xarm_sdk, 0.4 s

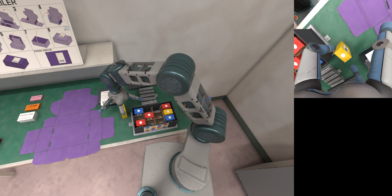R 356 366 114, 0 0 -100, 91 43 0, 76, tips 0 -48 157, 124 0 139, 0 48 157, -124 0 139. Base. Head 6 56. Camera 11 171 743, 56 6 -83, 11 -99 0
arm.set_servo_cartesian([356.1, 365.6, 113.6, -179.9, 0.3, 115.2])
arm.set_gripper_position(405)
arm.move_thumb(0.0, -47.7, 157.5)
arm.move_index(123.6, 0.0, 138.5)
arm.move_middle(0.0, 47.7, 157.1)
arm.move_ring(-123.6, 0.0, 138.5)
base.move(0.0, 0.0, 0.0)
head.move(6.5, 55.9)

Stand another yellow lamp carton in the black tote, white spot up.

arm.set_servo_cartesian([355.8, 363.8, 100.5, -180.0, 0.2, 115.1])
arm.set_gripper_position(335)
arm.move_thumb(0.0, -38.7, 157.5)
arm.move_index(122.9, 0.0, 139.1)
arm.move_middle(0.0, 39.7, 157.1)
arm.move_ring(-123.9, 0.0, 138.1)
